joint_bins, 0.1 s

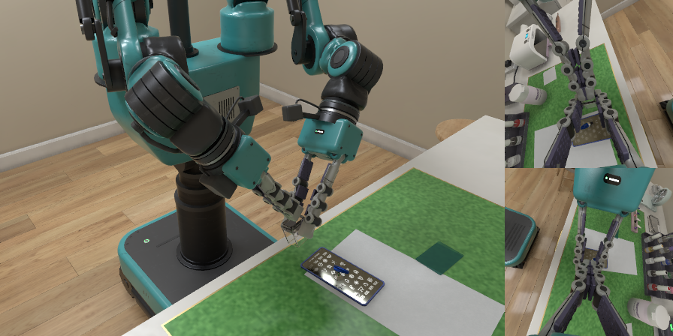R joints 21 46 140 40 91 -116, 611 -228 137, 20 60 -77, 97 0 25, 0. L joints -23 52 142 34 64 -80, 618 -212 109, 20 -64 -75, -97 0 -26, 23. Torso joints 147. Camera 950 -589 513, -65 55 -53, 65 76 0

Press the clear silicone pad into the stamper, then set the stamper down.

131 124 124 128 130 126 0 128 130 132 128 125 136 0 128
